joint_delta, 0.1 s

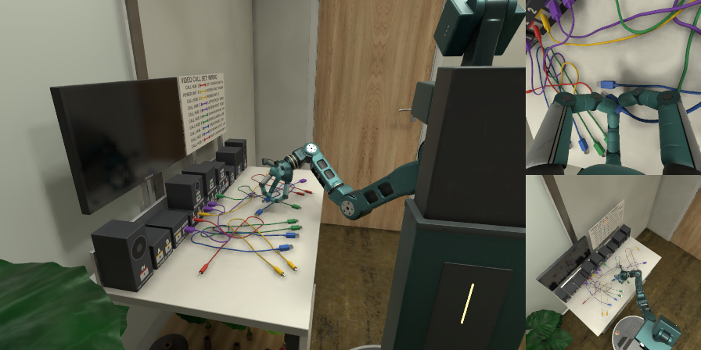R joints -49 40 87 67 -92 128, 288 506 53, -29 42 -86, 52 -69 -51, 10, tips 0 -5 131, 15 8 137, -16 9 138. Torso joints 487. Base. Camera -714 287 535, 91 22 -35, 22 -97 -1

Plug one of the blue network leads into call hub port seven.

R513493472565419444490t500500501i481490484m520490483 B500500500
